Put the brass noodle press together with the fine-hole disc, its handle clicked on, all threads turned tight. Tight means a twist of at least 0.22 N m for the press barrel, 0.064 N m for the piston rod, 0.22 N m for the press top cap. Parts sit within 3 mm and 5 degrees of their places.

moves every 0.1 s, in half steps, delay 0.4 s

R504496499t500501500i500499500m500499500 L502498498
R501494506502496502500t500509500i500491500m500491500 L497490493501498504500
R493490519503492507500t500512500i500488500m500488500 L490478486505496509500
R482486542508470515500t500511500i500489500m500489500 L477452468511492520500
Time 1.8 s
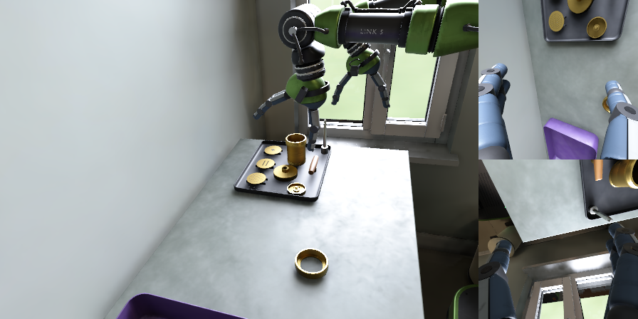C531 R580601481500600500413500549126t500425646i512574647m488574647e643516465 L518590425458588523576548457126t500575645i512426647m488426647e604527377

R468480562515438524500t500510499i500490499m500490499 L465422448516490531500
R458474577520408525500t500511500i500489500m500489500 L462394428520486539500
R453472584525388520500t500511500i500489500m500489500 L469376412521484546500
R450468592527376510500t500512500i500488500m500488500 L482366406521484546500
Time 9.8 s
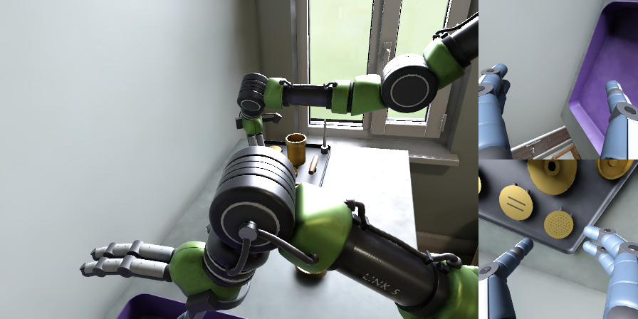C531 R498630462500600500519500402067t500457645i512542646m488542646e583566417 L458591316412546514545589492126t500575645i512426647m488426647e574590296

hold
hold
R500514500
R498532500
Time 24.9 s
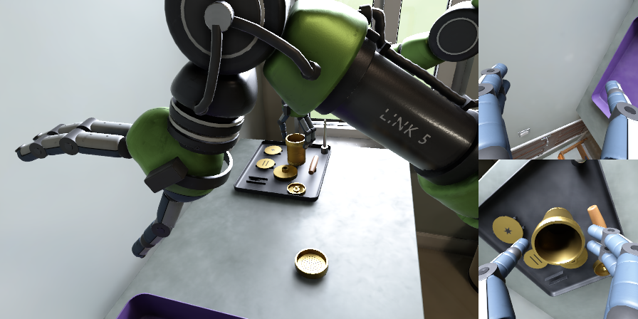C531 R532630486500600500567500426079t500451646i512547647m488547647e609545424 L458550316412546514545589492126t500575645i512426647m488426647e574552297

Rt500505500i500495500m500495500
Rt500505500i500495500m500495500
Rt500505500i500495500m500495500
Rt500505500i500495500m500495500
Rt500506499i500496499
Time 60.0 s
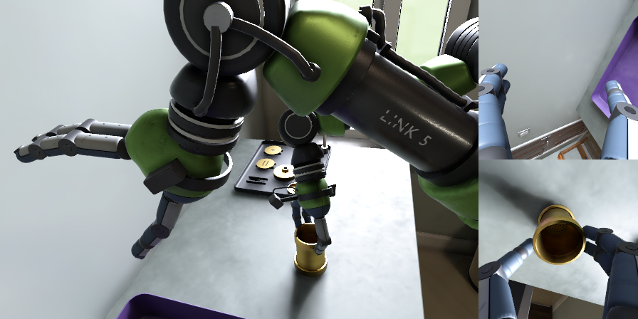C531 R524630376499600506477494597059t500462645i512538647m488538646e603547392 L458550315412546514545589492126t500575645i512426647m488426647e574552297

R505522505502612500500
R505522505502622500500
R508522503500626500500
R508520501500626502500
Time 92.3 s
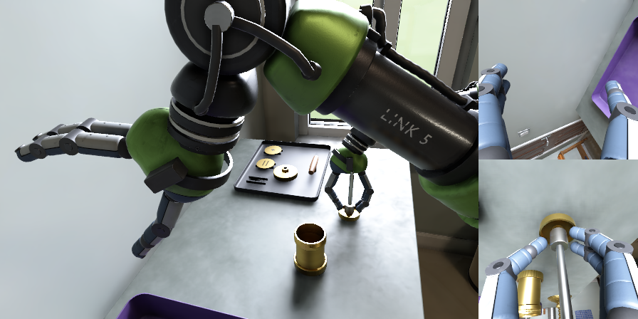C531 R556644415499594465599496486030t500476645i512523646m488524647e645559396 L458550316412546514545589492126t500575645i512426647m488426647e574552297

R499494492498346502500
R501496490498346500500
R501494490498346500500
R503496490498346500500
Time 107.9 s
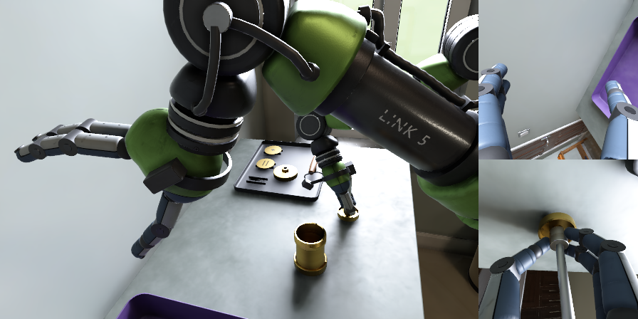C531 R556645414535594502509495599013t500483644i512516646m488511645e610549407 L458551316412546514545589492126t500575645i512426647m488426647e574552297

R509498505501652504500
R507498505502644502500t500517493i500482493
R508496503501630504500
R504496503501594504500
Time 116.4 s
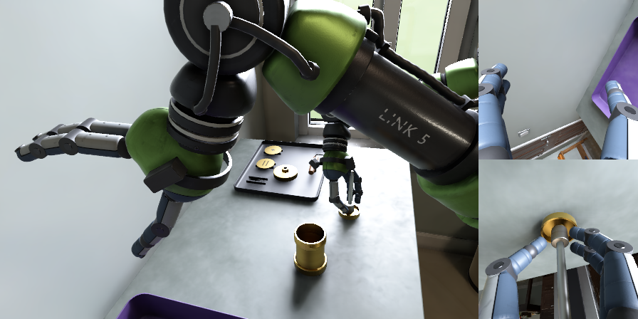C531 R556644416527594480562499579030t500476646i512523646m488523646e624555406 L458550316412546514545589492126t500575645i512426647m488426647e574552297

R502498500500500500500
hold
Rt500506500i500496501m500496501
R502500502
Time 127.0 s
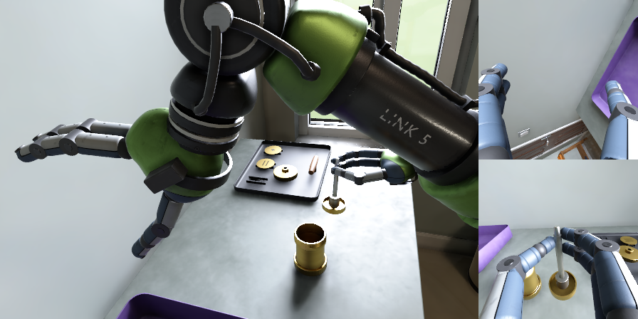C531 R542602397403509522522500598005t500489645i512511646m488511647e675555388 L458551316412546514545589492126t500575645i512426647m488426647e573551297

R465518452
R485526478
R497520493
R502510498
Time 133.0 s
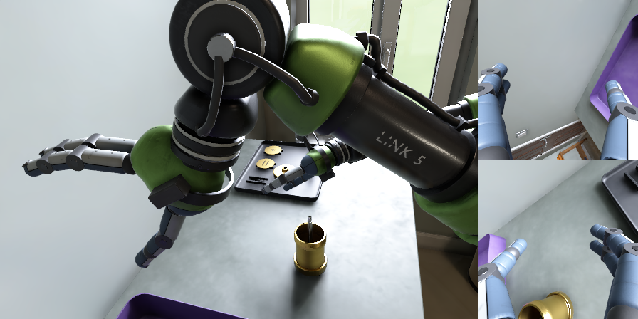C531 R510620412423562515552546572086t500448646i512550647m488551647e642563395 L458555316412546514545589492126t500575645i512426647m488426647e574555297

R527530617458568445500
R539534619462572442500
R544534622469576441500
R548534623476570446500
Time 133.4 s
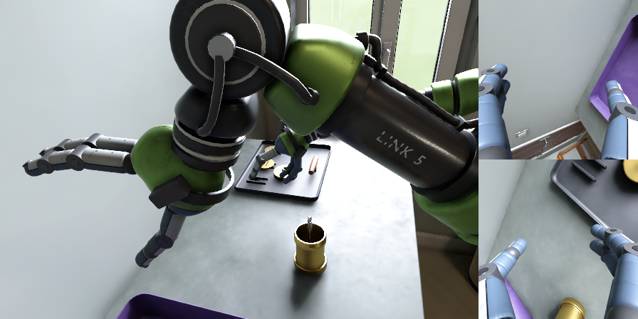C531 R507626432450586510583544535086t500448646i512551647m488551647e628560402 L458554316412546514545589492126t500575645i512426647m488426647e574556297

R547532616485558455500
R541526591493538469500
R531518563
R521508536499508492500
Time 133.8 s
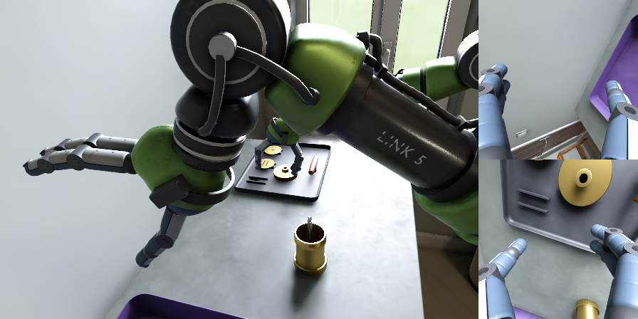C531 R513632451482598503598518492086t500448646i512551647m488551647e617556410 L458554316412546514545589492126t500575645i512426647m488426647e574556297

hold
hold
hold
hold
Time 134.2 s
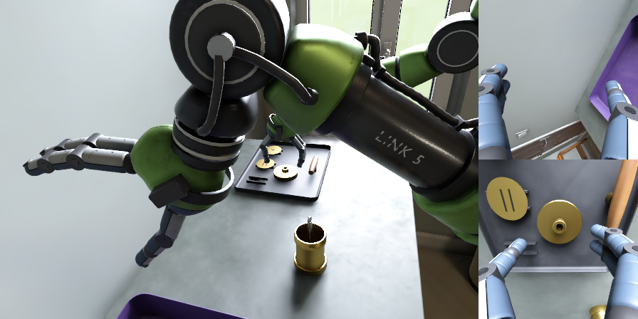C531 R520637465500600500596500471086t500448646i512551647m488551647e607549419 L458554316412546514545589492126t500575645i512426647m488426647e574556297

R500520500500502500500
R500540500502504502500
R500554498
R502554498
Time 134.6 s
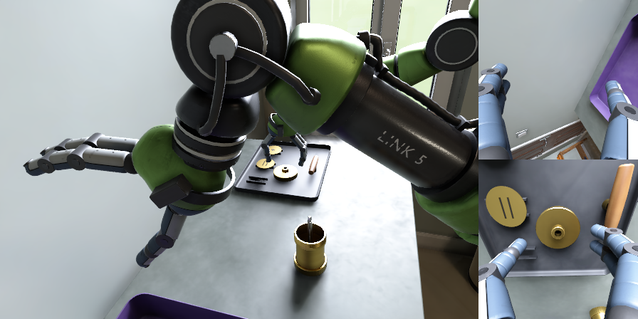C531 R520637467500600500596499471086t500448646i512551647m488551647e606548420 L458554316412546514545589492126t500575645i512426647m488426647e574556297

R502542498500502500500
R504526499
R504512499
hold
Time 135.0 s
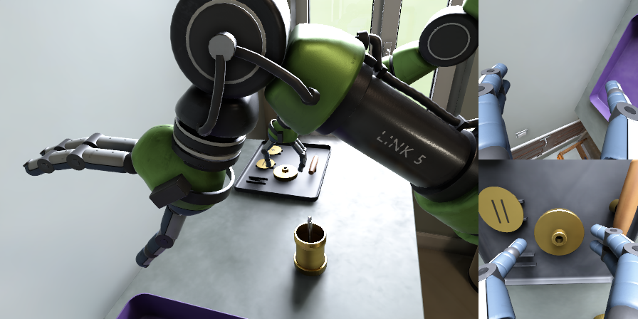C531 R520643467500600500595500469086t500448646i512551647m488551647e603546422 L458554316412546514545589492126t500575645i512426647m488426647e574556297

hold
hold
hold
Rt500503500i500497500m500497500
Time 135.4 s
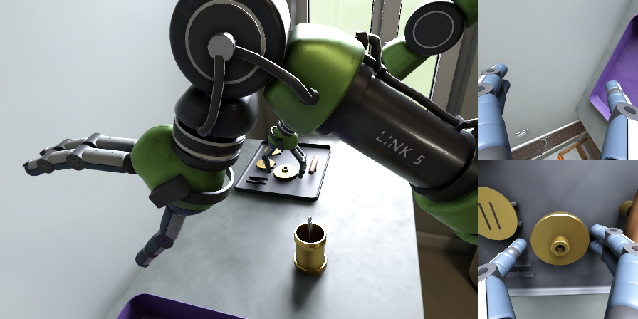C531 R520648467500600500595500468086t500448646i512551647m488551647e597540425 L458554316412546514545589492126t500575645i512426647m488426647e574556297

Rt500504500i500496500m500496500
hold
Rt500504500i500495500m500495500
Rt500504500i500495500m500495500
Rt500504500i500495500m500495500
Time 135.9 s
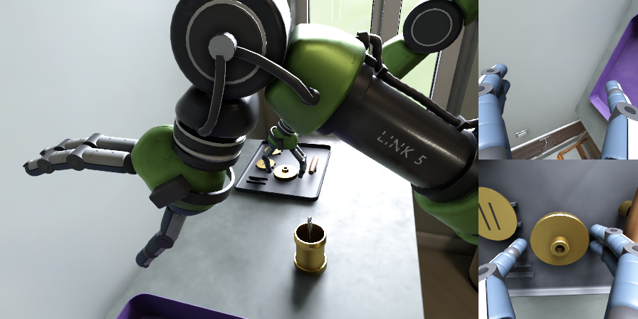C531 R520648467501600500595499468085t500448646i512550647m488551647e596539426 L458554316412546514545589492126t500575645i512426647m488426647e574556297

Rt500504500i500495500m500495500
Rt500504500i500495500m500495500
Rt500505500i500495500m500495500
Rt500500499i500499500m500495500
Rm500499500
Rt500514499i500489500m500489500
Rt500528495i500479498m500479498
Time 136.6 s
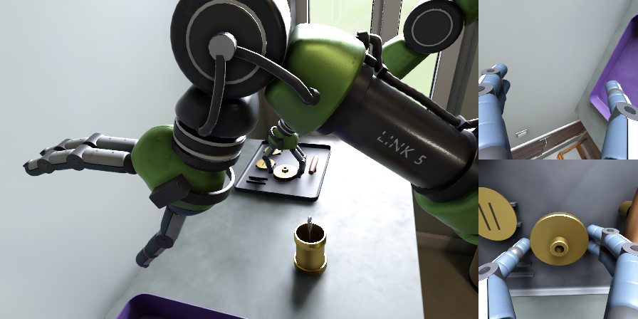C531 R520648467500600500595500468073t500455646i512545646m488545646e596540426 L458554316412546514545589492126t500575645i512426647m488426647e574556297

Rt500537491i500471495m500471495
Ri500471495m500471495
Rt500535490i500468494m500468494
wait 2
R504496499e500498500 L502496498
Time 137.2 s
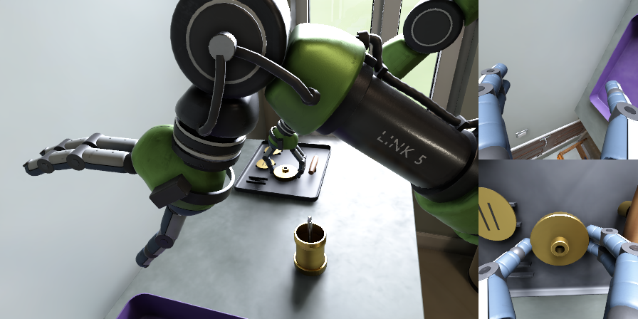C531 R520648467501600500595499468069t500458645i512544646m488544646e596539426 L458554316412546514545589492126t500575645i512426647m488426647e574556297

R504486499e500488500 L502486498e498488502
R502478498e500480500 L502478498e498480502
R502476498e498478500 L502478500e498478502
L504486499
R505488497
hold
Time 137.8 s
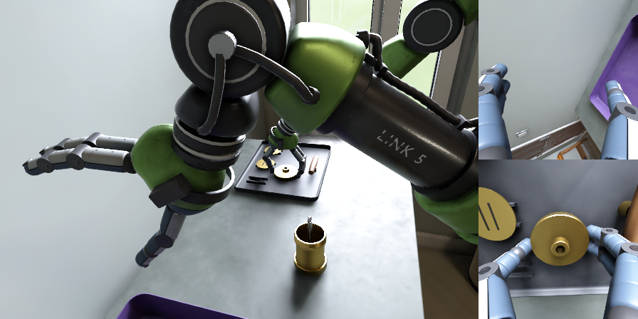C531 R520648467501600500595499468068t500458645i512544646m488544646e596539426 L458554316412546514545589492126t500575645i512426647m488426647e574555297

hold
hold
hold
R502484498
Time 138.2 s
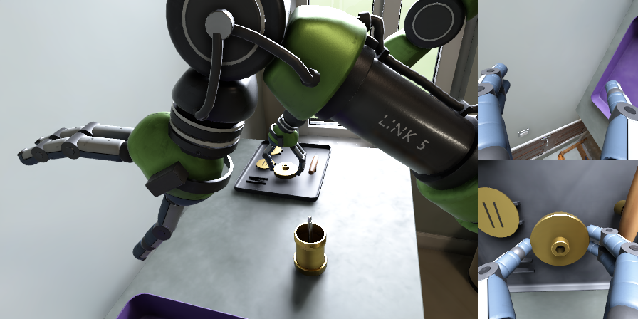C531 R520645467500600500595500468068t500458645i512544646m488544646e596537426 L458551316412546514545589492126t500575645i512426647m488426647e574553297

R503470492502496500500
R504452472502474500500
R506442448502446502500
R506442432500412500500
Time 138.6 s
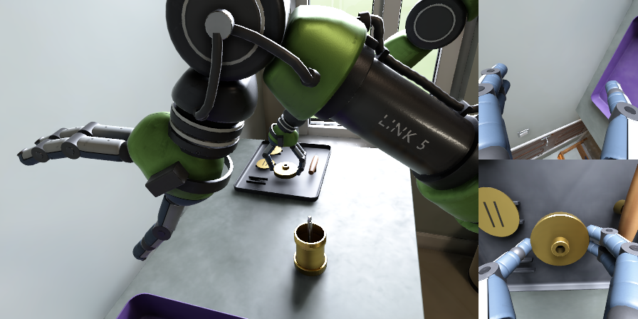C531 R520645467500600500595500468068t500458645i512544646m488544646e597538425 L458551316412546514545589492126t500575645i512426647m488426647e574553297

R505450426500384500500
R503458430500364500500
R500464433500354502500
R499466437500350502500
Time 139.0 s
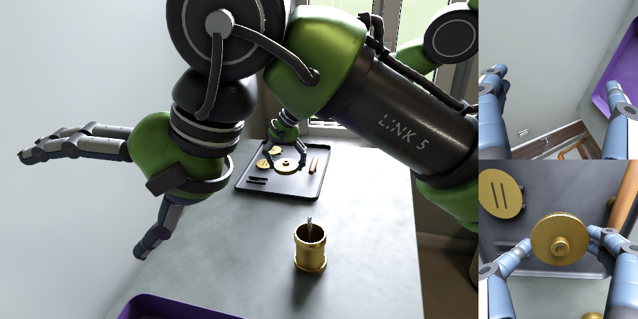C531 R521639462500600501599500485068t500458645i512544646m488544646e604544420 L458551316412546514545589492126t500575645i512426647m488426647e574553297

R500468435498350500500
R502468436498350500500
R502468434498350498500
R504468436500350500500
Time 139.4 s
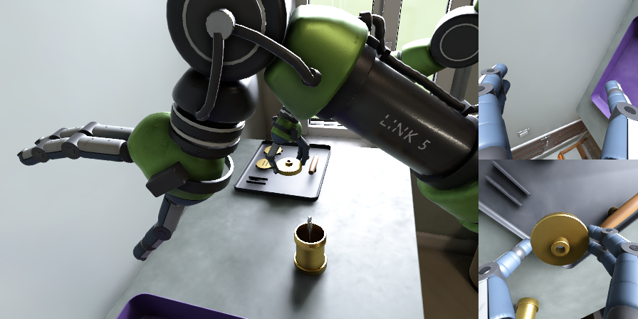C531 R521632451500600502584499554068t500458645i512544646m488544646e607546418 L458551316412546514545589492126t500575645i512426647m488426647e574553297

R504468434502352500500
R506468434507352505500
R508470434512354512500
R510470435518354517500
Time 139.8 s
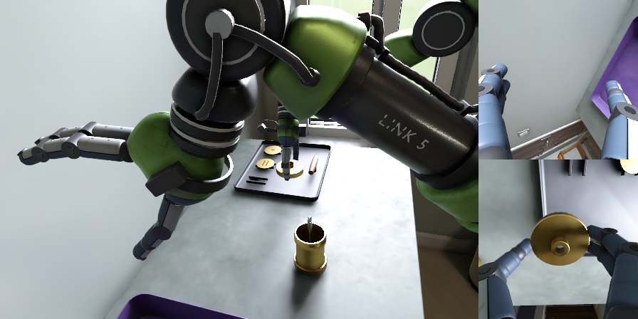C531 R521628442498600502517498598068t500458645i512544646m488544646e598540421 L458551316412546514545589492126t500575645i512426647m488426647e574553297

R510470437522356517500
R510470437524356514500
R508470436525356508500
R506472436526356502500
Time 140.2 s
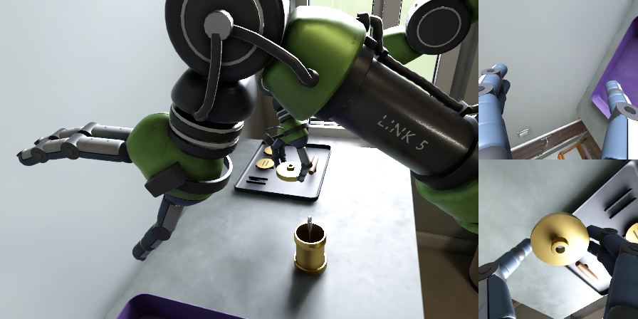C531 R521624432491600504440492580068t500458645i512544646m488544646e592537416 L458552316412546514545589492126t500575645i512426647m488426647e574553297

R506472436525356494500
R505472438522354485500
R505470438519354479500
R503470440514356474500
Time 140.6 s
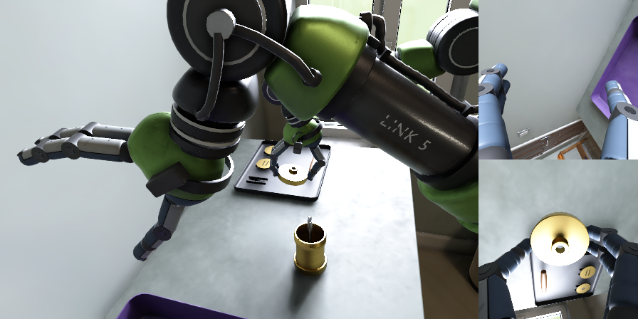C531 R522620422479598505403479511068t500458645i512544646m488544646e599545405 L458551316412546514545589492126t500575645i512426647m488426647e574553297

R503472440512356472500
R503472442510356475500
R505472440507354481500
R507472440506352489500
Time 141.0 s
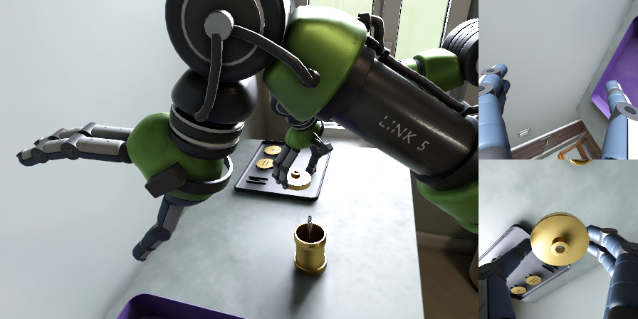C531 R522616411484599501425488435068t500458645i512544646m488544646e604548396 L458552316412546514545589492126t500575645i512426647m488426647e574553297

R507470440505352495500
R507470440504352499500
R507472440502352500500
R506474434502352500500
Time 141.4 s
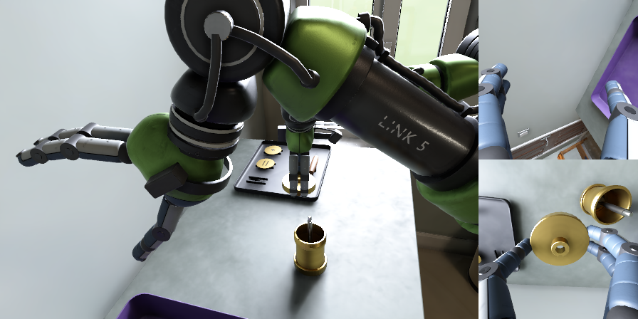C531 R522611401498600498494498400068t500458645i512544646m488544646e608551391 L458552316412546514545589492126t500575645i512426647m488426647e574553297

R505478430500356500500
R503494424500374502500
R503514424500400502500
R502532444500436500500
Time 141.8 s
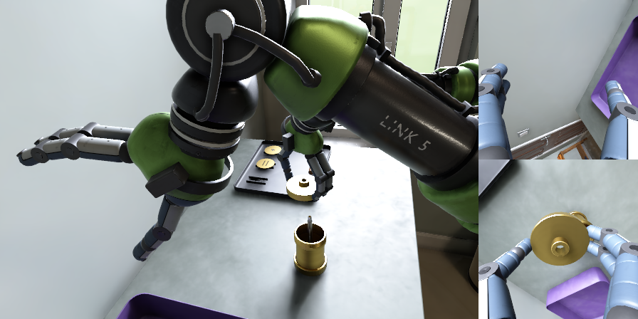C531 R523607391501600499569498428068t500458645i512544646m488544646e619555390 L458551316412546514545589492126t500575645i512426647m488426647e574553297

R503538466
R504530486
hold
hold
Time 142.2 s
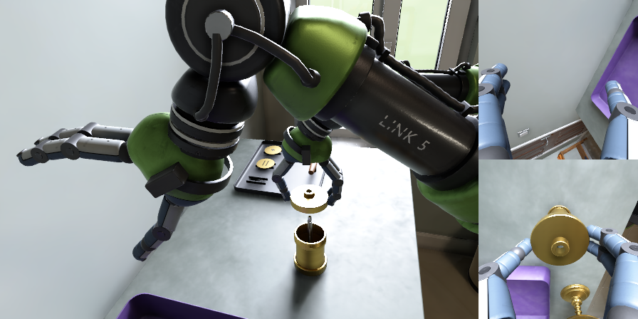C531 R524607380501600501599499487068t500458645i512544646m488544646e626557390 L458552316412546514545589492126t500575645i512426647m488426647e574553297

hold
hold
R501500504498500502500
R499504506
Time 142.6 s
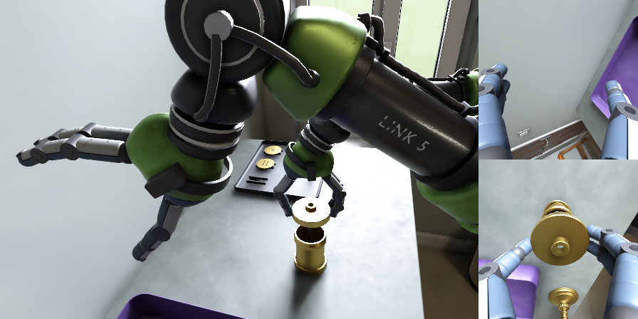C531 R524612377502600501600498496068t500458645i512544646m488544646e626557390 L458552316412546514545589492126t500575645i512426647m488426647e574553297

R499514504
R502522502
R502530502
R502534502
R502536502t500535492
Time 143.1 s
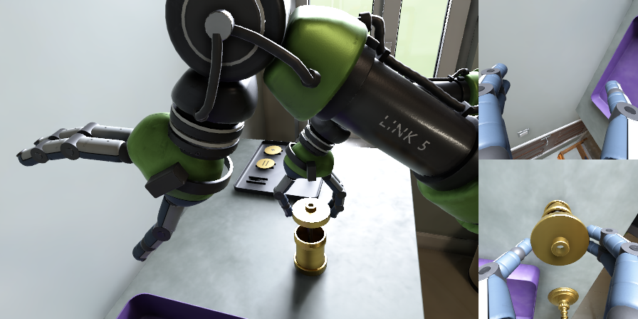C531 R524612377501600500600499496068t500458645i512544646m488544646e626557390 L458551316412546514545589492126t500575645i512426647m488426647e574553297

R502536500
R502532500
R502522500
R502512500
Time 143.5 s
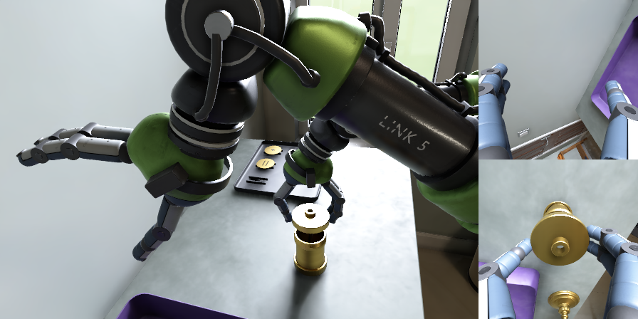C531 R523617377501600500600499496068t500458645i512544646m488544646e626557390 L458552316412546514545589492126t500575645i512426647m488426647e574553297

hold
hold
hold
R504498501
